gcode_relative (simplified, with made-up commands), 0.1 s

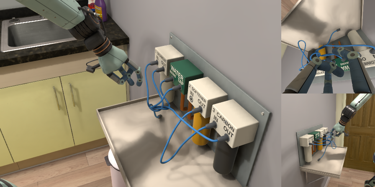R 431 257 1064, 51 -11 -85, 73 58 37, 31, tips 0 29 102, 18 10 146, -18 10 147. Camera 270 -487 1564, 20 79 -58, 97 -26 -2

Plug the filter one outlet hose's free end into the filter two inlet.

G91 G1 X-6.9 Y16.9 Z-10.6 A-3.4 B1.0 C2.6 S30.8
